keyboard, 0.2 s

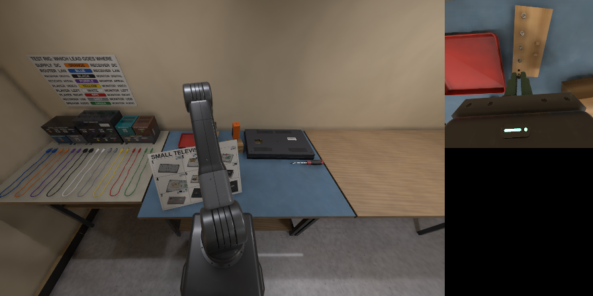R -96 703 808, 0 100 0, 100 0 4, 8. Base. Head 0 45. Camera 757, 0 71 71, 100 0 0

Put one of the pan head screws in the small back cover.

> r6 x8
